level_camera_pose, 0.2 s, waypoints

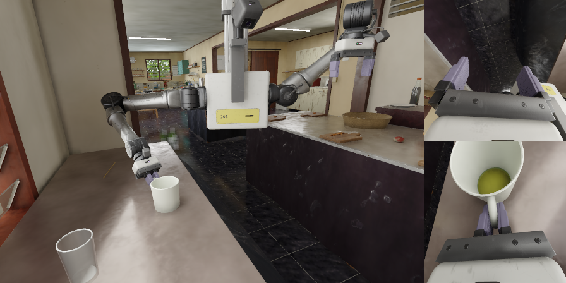R -236 383 740, 49 71 -51, -73 0 -69, 12. L 464 1 749, 0 100 0, -100 0 4, 94. Base. Camera 445, -1 29 96, 100 4 0
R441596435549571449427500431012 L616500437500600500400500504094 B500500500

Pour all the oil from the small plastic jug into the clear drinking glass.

R441596435549571449427500431000
